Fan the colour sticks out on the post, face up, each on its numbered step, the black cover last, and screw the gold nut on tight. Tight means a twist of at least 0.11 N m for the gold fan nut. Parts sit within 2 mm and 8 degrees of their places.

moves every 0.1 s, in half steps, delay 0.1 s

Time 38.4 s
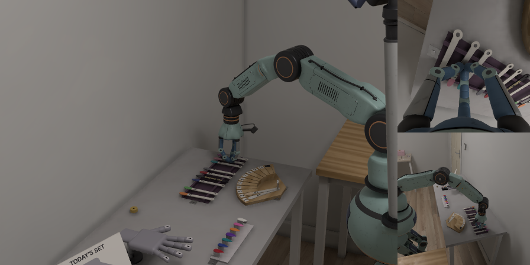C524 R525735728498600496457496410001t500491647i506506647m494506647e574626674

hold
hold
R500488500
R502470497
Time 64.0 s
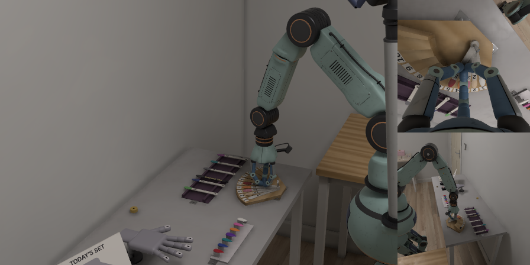C524 R551733675500600500471500404004t500490646i508506646m492505645e579592650

Rm495503502
Rt500499500m495503502
hold
Rm495503503
hold
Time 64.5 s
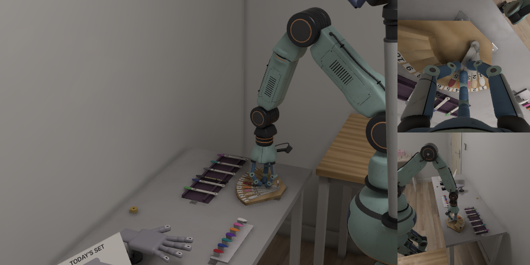C524 R551733675500600500471500404013t500485647i513507647m489506645e579592650

hold
R499490502
R495476506m495503503
R488470531500502500500m499500500
R479472559499504502500m502499499
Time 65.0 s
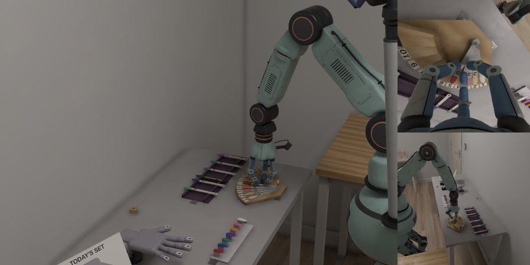C524 R550730676500600500471500404016t500485647i513507647m485509648e580590649

R469484586499506502500
R461496601497508500500m502499499
R461500605497508500500
R460500607499510502500
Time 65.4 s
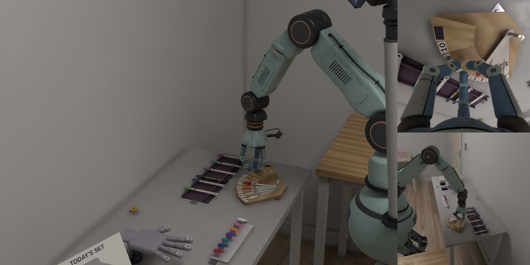C524 R544727693499600498467498406014t500485647i513507647m486508647e581594656

R461500605499510502500
R462502603500510500500
R463504602500510500500
R465508593500508503500
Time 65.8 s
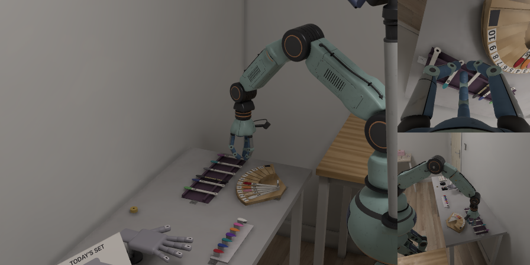C524 R536727716499600496460496409014t500485647i513507647m487507647e578608667

R472518576500506503500
R477526555
R485524534
R494518518
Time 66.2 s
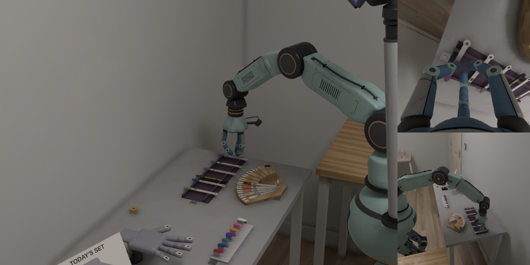C524 R530730733499600495456495411014t500485647i513507647m487507647e577624675

R497510508
hold
hold
hold
hold
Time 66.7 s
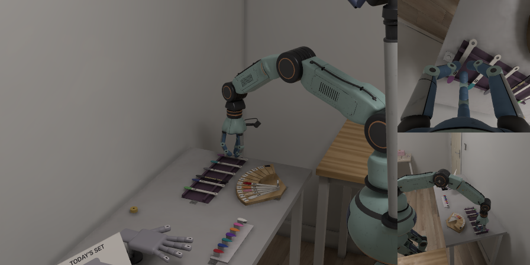C524 R529733735498600496456496410014t500485647i513507647m487507647e576628677

R500502500
R500506500
R500508500
R500508500500498500500
R500506500
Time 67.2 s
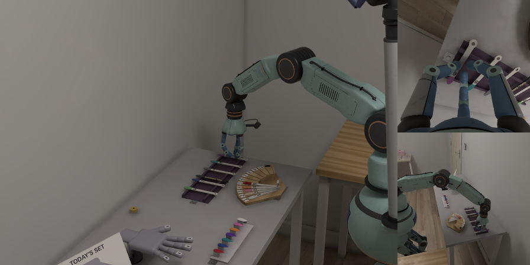C524 R529734735498600496456496410014t500485647i513507647m487507647e576629677

R500504500
R500504500
R500504500
R500504500
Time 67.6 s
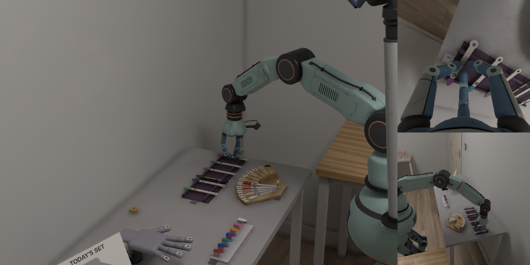C524 R529735735498600496456496410014t500485647i513507647m487507647e576629677

R500504500
R500506500
R500500500
hold
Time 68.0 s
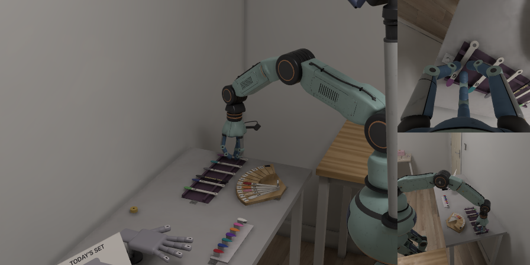C524 R529736735498600496456496410014t500485646i513507647m487507647e576630677

hold
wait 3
Rt500502500i498499500m503499500
Rt500505500i496498500m505497500
Ri495497500
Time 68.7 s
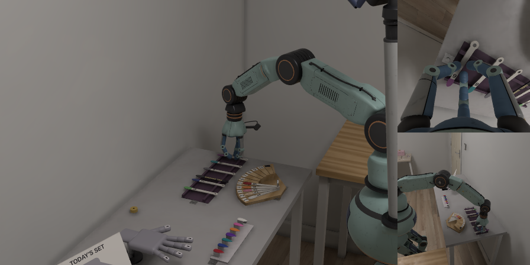C524 R529735735498600496456496410013t500486646i513507647m488507647e576630677

Rt500505500i495497500m505497500
Rt500505500i495497499m501499499
Rt500505500i494496499
Rt500501499i497497498m504497498
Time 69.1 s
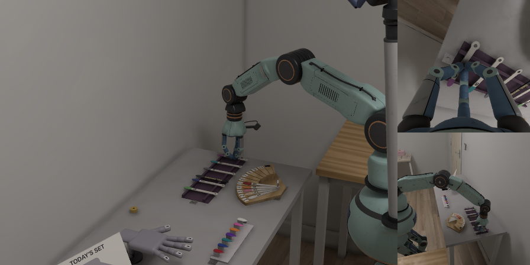C524 R529735735498600496456496410003t500491647i508506648m492506648e576630677

Rt500504497i493494495m508494496
Rt500506496i492493494m511493495
hold
hold
R500488500
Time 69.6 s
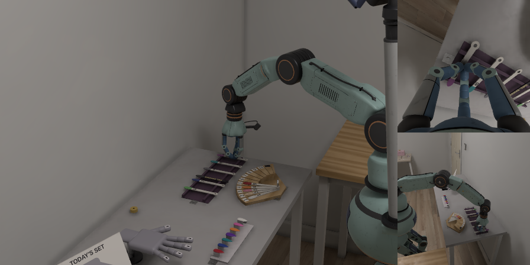C524 R528735735498600496456496410001t500491647i506505647m494505647e576630677

R501470496
R507446480
R517434460
R529452430501500498500
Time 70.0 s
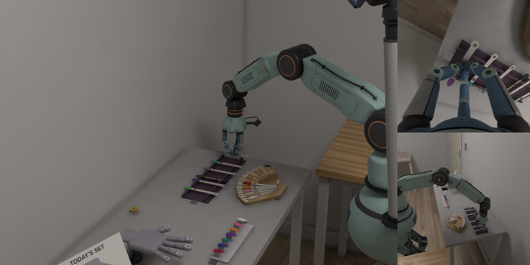C524 R529731734498600496456496410001t500491647i506505647m494505647e577623675

R539482402
R543498390501498498500
R544500389501498498500
R545500387501498498500
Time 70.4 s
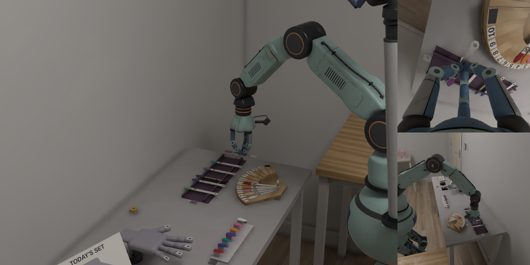C524 R537723714498600498457497410001t500490647i506505647m494505647e580603665

R544500391
R541500396500500497500
R537500408500500497500
R529502427
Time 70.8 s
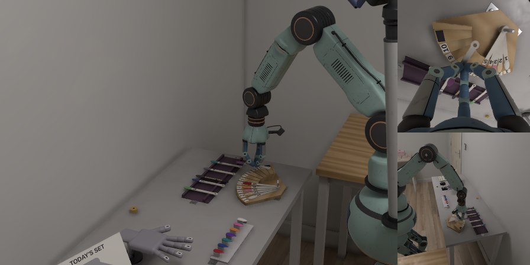C524 R546723691499600499457499410001t500490647i506505647m494505647e583590653

R522506442
R516510465
R507514483
R502510494
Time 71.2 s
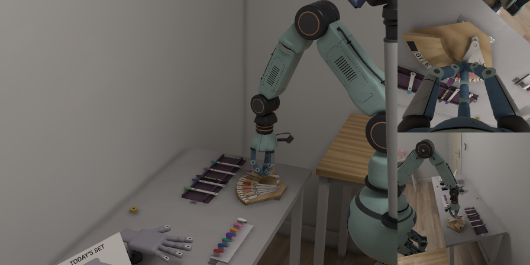C524 R551723678499600499458499409001t500490647i506505647m494505647e584586648

hold
hold
hold
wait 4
R500500500500502500500
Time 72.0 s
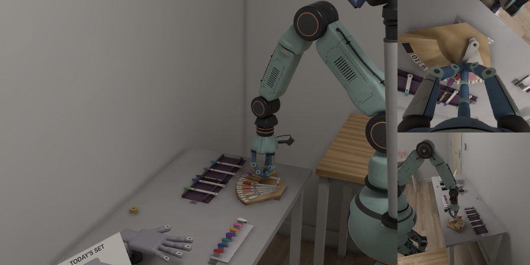C524 R551725677500600499458499409001t500490647i506505647m494505647e584587648

R500504500
R500508500
R500508500
R500506500
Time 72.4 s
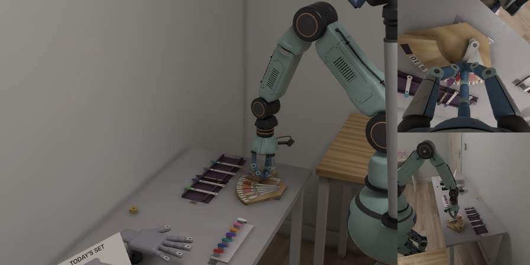C524 R551726677500600499457499410001t500490647i506505647m494505647e583587648

hold
hold
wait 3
R500504500
R500506500
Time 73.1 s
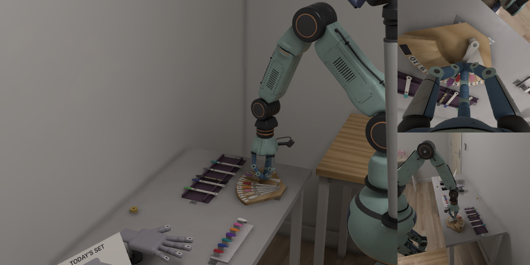C524 R551727677499600499457499410001t500490647i506505647m494505647e583588649

R500508500
R500510500
R500510500
R500508500
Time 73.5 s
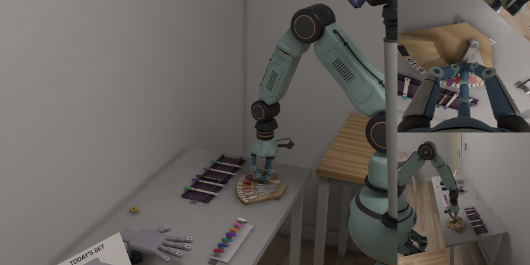C524 R551728677500600499457499410001t500490647i506505647m494505647e582589649

R500508500
R500508500
R500508500
R500510500
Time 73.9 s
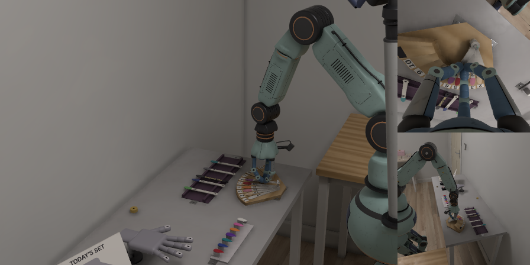C524 R551730677499600499457499410001t500490647i506505647m494505647e581590650

R500512500
R500508500m507494495
Rt500504497i495497496m504496496
Rt500499499i501500499m498500499
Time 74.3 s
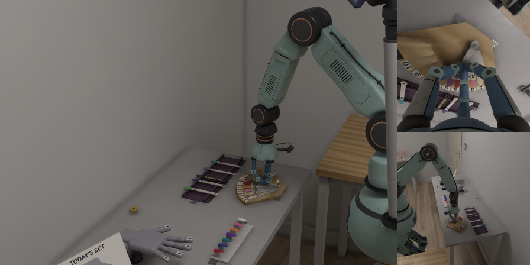C524 R551732677500600499457499410000t500490647i506504647m495504647e580591651

Rt500496500i506503500m494503500
Rt500495500m494503500
Rm495502501
hold
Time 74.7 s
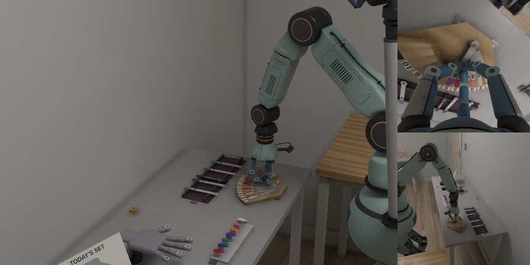C524 R551732677500600499457499410010t500486647i511507646m489506646e580591651

hold
hold
Rt500501500
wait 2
R497484500
R489470502
R453472507
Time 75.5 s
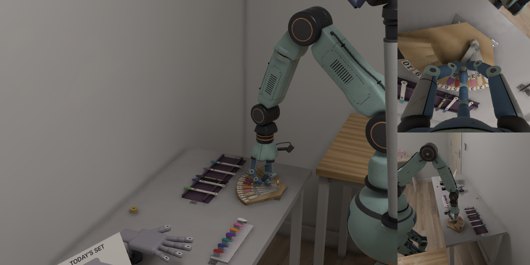C524 R551731677499600499457499410012t500486646i512507647m488507647e581591650

R415484515
R387494519
R381500520497502500500
R380502519496502502500
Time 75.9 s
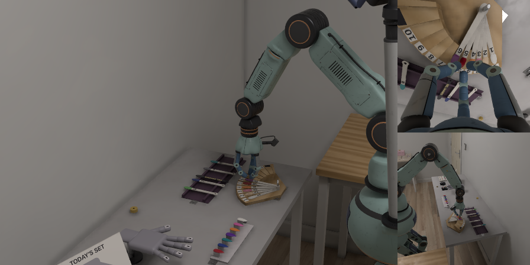C524 R535726680500600499457499410012t500486646i512507647m488507647e576594649

R387504519
R404516517498500503500
R427526511
R455528507500502503500
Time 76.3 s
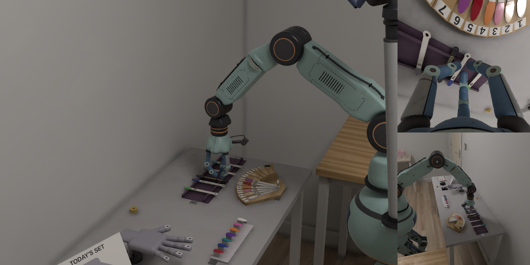C524 R511728684499600496456496410012t500486646i512507647m488507647e566607651

R478522504
R492512501
hold
hold
